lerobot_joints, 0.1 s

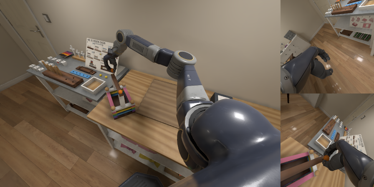R joints 34 93 -80 50 98 -65 -19, 686 -223 269, -1 0 -100, 84 54 -1, 15, tips 16 31 124, 23 60 125, 6 63 125, -10 43 56, -22 41 51. L joints 88 55 -50 118 57 -101 12, 386 411 250, 0 0 -100, -99 -17 0, 32, tips 15 -23 124, 23 -70 125, 7 -70 125, -10 -40 66, -22 -39 59. Torso joints 614. Base. Head -34 46. Camera 101 -44 656, 57 -39 -72, -56 -83 0
{"right_j1.pos": 34.3, "right_j2.pos": 93.3, "right_j3.pos": -80.4, "right_j4.pos": 49.6, "right_j5.pos": 97.7, "right_j6.pos": -64.5, "right_j7.pos": -19.0, "right_grip.pos": 16, "right_thumb_x.pos": 15.5, "right_thumb_y.pos": 31.4, "right_thumb_z.pos": 124.0, "right_index_x.pos": 23.3, "right_index_y.pos": 59.9, "right_index_z.pos": 125.4, "right_middle_x.pos": 5.6, "right_middle_y.pos": 63.1, "right_middle_z.pos": 125.5, "right_ring_x.pos": -9.7, "right_ring_y.pos": 43.0, "right_ring_z.pos": 55.8, "right_little_x.pos": -21.9, "right_little_y.pos": 41.4, "right_little_z.pos": 51.1, "left_j1.pos": 87.6, "left_j2.pos": 55.2, "left_j3.pos": -49.7, "left_j4.pos": 118.1, "left_j5.pos": 57.3, "left_j6.pos": -101.4, "left_j7.pos": 11.9, "left_grip.pos": 33, "left_thumb_x.pos": 15.1, "left_thumb_y.pos": -23.5, "left_thumb_z.pos": 124.5, "left_index_x.pos": 23.3, "left_index_y.pos": -69.8, "left_index_z.pos": 125.0, "left_middle_x.pos": 6.5, "left_middle_y.pos": -70.4, "left_middle_z.pos": 125.1, "left_ring_x.pos": -9.8, "left_ring_y.pos": -40.1, "left_ring_z.pos": 65.8, "left_little_x.pos": -21.7, "left_little_y.pos": -39.1, "left_little_z.pos": 59.2, "t1.pos": 613.6, "forward.pos": 0.0, "left.pos": 0.0, "turn_left.pos": 0.0, "pan.pos": -34.4, "tilt.pos": 46.1}

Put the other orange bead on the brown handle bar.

{"right_j1.pos": 33.5, "right_j2.pos": 92.3, "right_j3.pos": -80.5, "right_j4.pos": 48.7, "right_j5.pos": 96.8, "right_j6.pos": -63.0, "right_j7.pos": -19.1, "right_grip.pos": 1, "right_thumb_x.pos": 15.5, "right_thumb_y.pos": 41.7, "right_thumb_z.pos": 121.1, "right_index_x.pos": 23.1, "right_index_y.pos": 56.7, "right_index_z.pos": 124.4, "right_middle_x.pos": 5.5, "right_middle_y.pos": 57.0, "right_middle_z.pos": 123.3, "right_ring_x.pos": -9.8, "right_ring_y.pos": 43.2, "right_ring_z.pos": 55.6, "right_little_x.pos": -21.4, "right_little_y.pos": 40.7, "right_little_z.pos": 51.2, "left_j1.pos": 87.6, "left_j2.pos": 55.2, "left_j3.pos": -49.6, "left_j4.pos": 118.1, "left_j5.pos": 57.4, "left_j6.pos": -101.4, "left_j7.pos": 11.9, "left_grip.pos": 34, "left_thumb_x.pos": 15.2, "left_thumb_y.pos": -23.2, "left_thumb_z.pos": 124.3, "left_index_x.pos": 23.3, "left_index_y.pos": -69.9, "left_index_z.pos": 125.0, "left_middle_x.pos": 6.5, "left_middle_y.pos": -70.7, "left_middle_z.pos": 125.2, "left_ring_x.pos": -9.9, "left_ring_y.pos": -40.1, "left_ring_z.pos": 65.8, "left_little_x.pos": -21.0, "left_little_y.pos": -38.9, "left_little_z.pos": 58.4, "t1.pos": 613.7, "forward.pos": -0.1, "left.pos": 0.0, "turn_left.pos": 0.0, "pan.pos": -34.3, "tilt.pos": 46.1}
